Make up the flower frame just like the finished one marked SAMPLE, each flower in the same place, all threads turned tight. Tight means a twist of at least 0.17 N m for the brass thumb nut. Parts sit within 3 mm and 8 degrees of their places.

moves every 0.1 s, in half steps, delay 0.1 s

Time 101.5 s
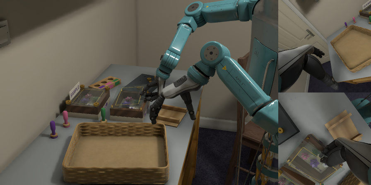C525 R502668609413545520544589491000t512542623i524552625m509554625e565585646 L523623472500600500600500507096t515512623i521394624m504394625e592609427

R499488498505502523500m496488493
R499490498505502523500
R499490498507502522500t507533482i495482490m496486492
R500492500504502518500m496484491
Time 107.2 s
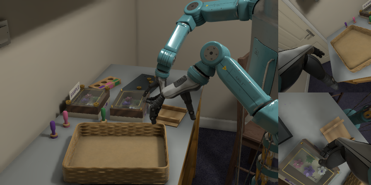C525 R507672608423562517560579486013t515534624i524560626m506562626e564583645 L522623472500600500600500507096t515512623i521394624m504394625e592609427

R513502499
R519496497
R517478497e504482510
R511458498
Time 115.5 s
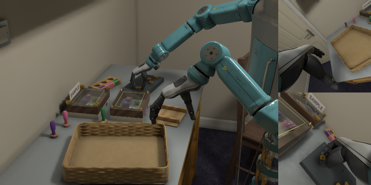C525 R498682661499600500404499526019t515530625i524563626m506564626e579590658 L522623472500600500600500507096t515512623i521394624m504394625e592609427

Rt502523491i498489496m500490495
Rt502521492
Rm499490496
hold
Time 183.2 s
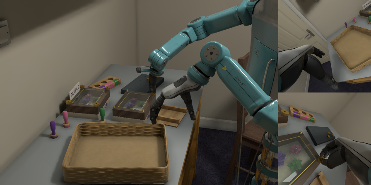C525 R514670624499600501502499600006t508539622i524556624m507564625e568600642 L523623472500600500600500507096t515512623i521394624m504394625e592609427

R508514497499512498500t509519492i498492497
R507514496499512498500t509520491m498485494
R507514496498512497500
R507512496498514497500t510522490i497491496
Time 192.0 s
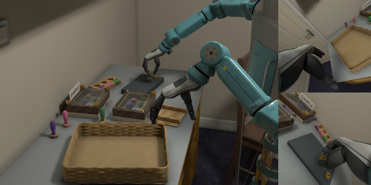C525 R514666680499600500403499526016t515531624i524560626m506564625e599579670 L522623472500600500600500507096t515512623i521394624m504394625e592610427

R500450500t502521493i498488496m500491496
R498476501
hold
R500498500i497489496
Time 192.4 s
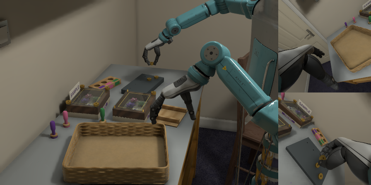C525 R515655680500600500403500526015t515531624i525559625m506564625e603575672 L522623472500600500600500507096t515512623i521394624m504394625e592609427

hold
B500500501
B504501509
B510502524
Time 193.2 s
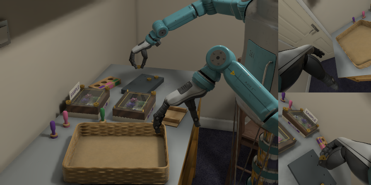C525 R493655663500600500401500515015t515531624i524559626m506564625e582575665 L525623458500600500598500519096t515512623i521394624m504394625e599610421

B524505564
B521504556
B517503544
B511502530
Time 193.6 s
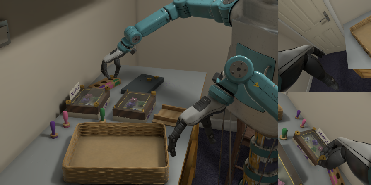C525 R462655629500600500400500495015t515531624i524559626m506564625e549575649 L532624434500600500593500537096t515512623i521394624m504394625e612610412

B505501513
R502500502
hold
hold
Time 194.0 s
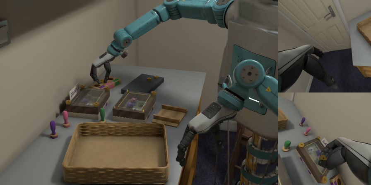C525 R454655619500600500401500490015t515531624i524559626m506564625e540575643 L535624428500600500591500542096t515512623i521394624m504394625e616610410

hold
Rt504521493i497488496
hold
hold
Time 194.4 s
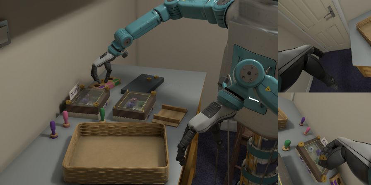C525 R454655619500600500401500490015t515531624i524559626m506564625e540575643 L535624428500600500591500542096t515512623i521394624m504394625e616610410

R512506479
R525514454
R538520433
R547524417500502500500
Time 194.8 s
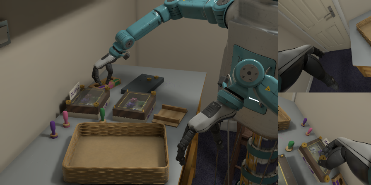C525 R457656615500600500401500490016t516531624i524559626m506564624e540575643 L535623428500600500591500542096t515512623i521394624m504394625e616610410

R549526411
R548526413
R537524431
R525518454500500498500
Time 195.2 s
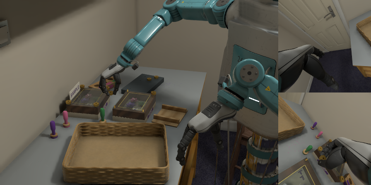C525 R467662597499600500400499491015t516531624i524559626m506564624e539578642 L535623428500600500591500542096t515512623i521394624m504394625e616610410

R514510477
hold
hold
hold
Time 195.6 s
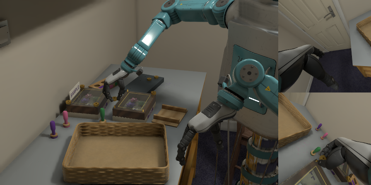C525 R470664590500600500400500491015t516531624i524559626m506564624e537579640 L535623428500600500591500542096t515512623i521394624m504394625e616609410

R500502500t501521493i498487495m500492497
R500506500
R502510500
R502512498
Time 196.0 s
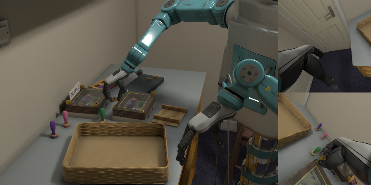C525 R470665590500600500400500491015t515531624i525559625m507564625e537580640 L535623428500600500591500542096t515512623i521394624m504394625e616610410

R502512498
R502512500500502500500
R500510500
R500510498
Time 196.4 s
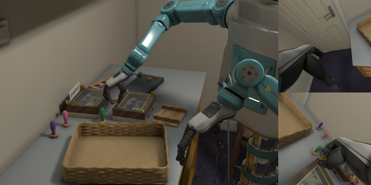C525 R471667590500600500400500492015t514531624i525558625m507564625e536581640 L535623428500600500591500542096t515512623i521394624m504394625e616610410

R500510498t504521493m499491497
R500510500
R500510500
R500512500
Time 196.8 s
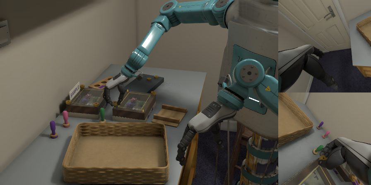C525 R471670590500600500400500492015t515531624i525558625m506564625e536582639 L535623428500600500591500542096t515512623i521394624m504394625e616610410

R500512500
R500512502
R500514502
hold
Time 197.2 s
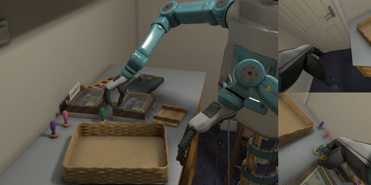C525 R470671589500600500400500491014t516531624i525557625m506564625e535583638 L535623428500600500591500542096t515512623i521394624m504394625e616609410

hold
Rt502519493m500489495
hold
R500502502500524500500t501510497i498495498m500494498
R500500502500568500500t499500500i500500501m500500501e476518474
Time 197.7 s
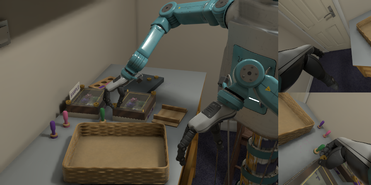C525 R470672590500600500400500492014t516532624i525557625m506564625e535583638 L535623428500600500591500542096t515512623i521394624m504394625e616610410

R498500502500600500500t500501500i500499500
R498500502502612500500t500501500i500498500m500499500
R498502502502614500500m500498499
R498502502502614500500e456538425
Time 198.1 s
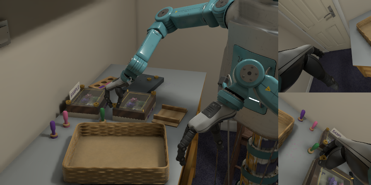C525 R470672590500600499415500552017t515530625i525559626m506566626e529589630 L535623428500600500591500542096t515512623i521394624m504394625e616610410

R499502504502614500500i499498499
R501500504502614500500t501503499m500498499
R501500504500612498500i499498498m500497499
R501500504500612498500t500504499i499497498
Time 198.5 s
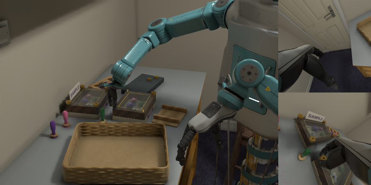C525 R469672590499600500482500598017t516530625i525559626m506566626e521597614 L535623428500600500591500542096t515512623i521394624m504394625e616610410

R502500502502588500500t500498499i499503498m499504499e481510436
R504500499502544500500t499495499i499510499m500507499
R502498500500486500500t499495499i499511499m500508499
R500498500500430502500t499495500i498510500m501503500
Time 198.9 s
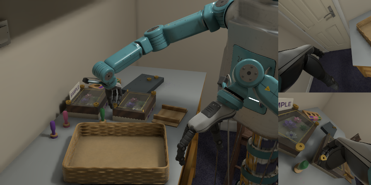C525 R470672591501600500542500591023t516528624i525563624m506568625e517600602 L535623428500600500591500542096t515512623i521394624m504394625e616609410

R500498500500398502500t499498501i499503502m500498501
R502498500500388500500i500499502m500497501
R504496499500386500500e531464582
R504498499500386500500t500501500
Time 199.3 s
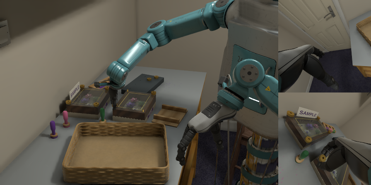C525 R470672591500600501469499595031t515524624i523570626m506570625e523595619 L535623428500600500591500542096t515512623i521394624m504394625e616609410

R504498499498388498500
R502498502498388498500
R500498502498386500500t500505500i500494500m500495500
R500500502498386500500
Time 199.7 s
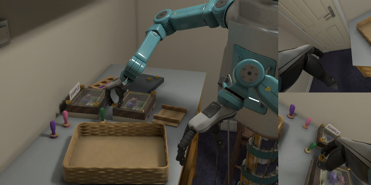C525 R471671591501600501413500550030t515524624i524569626m506569625e530589631 L535623428500600500591500542096t515512623i521394624m504394625e616609410

R500500502498412500500t500505500i500493500m500495500
R500500502498456500500t500505500i500499499m500500499
Rt500504499i499494498m500497499
Rt501510496i499491497m500494497
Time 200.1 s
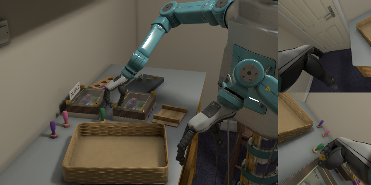C525 R471671591500600501400500491021t515530624i524566626m506566626e536583639 L535623428500600500591500542096t515512623i521394624m504394625e616609410

Rt502517493i498487496m500489496
Rt502518493i498487496
R498498500t501517494i498487496m500490496
R498498498500526500500m500490496
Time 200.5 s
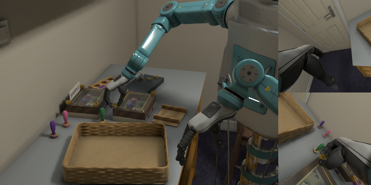C525 R471672591500600500401500490016t516534623i524565626m506565625e536583639 L535623428500600500591500542096t515512623i521394624m504394625e616609410

R498498498500572500500e474516475
R496498499498604500500t502517494
R496496499500616502500
R496498499500618500500
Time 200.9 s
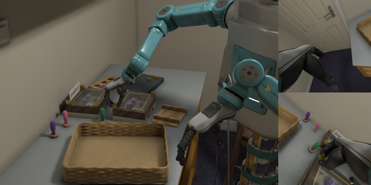C525 R471671590500600499409500541016t515533623i525563625m506564625e532586634 L535623428500600500591500542096t515512623i521394624m504394625e616610410

R496498501500618500500
R498496500502616500500e458534421
R498498500502616500500
R498498500502616500500
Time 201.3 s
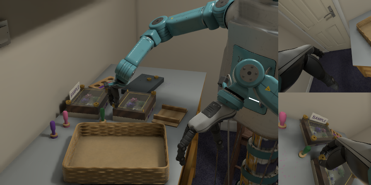C525 R470671590500600499470501595016t515532623i525563625m506564625e523595619 L535623428500600500591500542096t515512623i521394624m504394625e616610410

R500498500502614500500t504519494
R500498500502588500500t502510497i499495498m500495498
R502498500502544500500t500501500i500501500m500500501
R502498500500488500500t499499500m500501500e502492510
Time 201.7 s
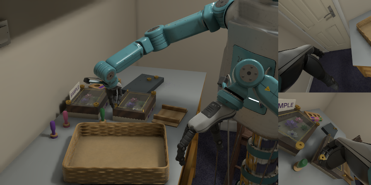C525 R470671590500600500541500591018t515531624i525564625m507564625e517601603 L535623428500600500591500542096t515512623i521394624m504394625e616610410

R502498502500432500500t499499500i500501500m500502500
R500498502500398502500t500498499i500502499m500502499
R502500500500386500500t500498500i500503500m500503500
R502500500500386500500t500498500e530464580
